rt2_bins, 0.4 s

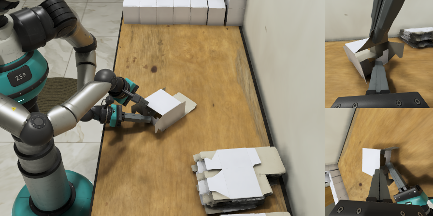R 218 343 116, 5 62 -78, -1 -78 -62, 0. L 223 351 32, 62 75 -24, 77 -64 1, 0. Camera 962 -306 1027, -51 51 -69, 70 71 0

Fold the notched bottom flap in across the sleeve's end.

0 128 128 128 128 128 128 247 129 139 132 136 122 135 255
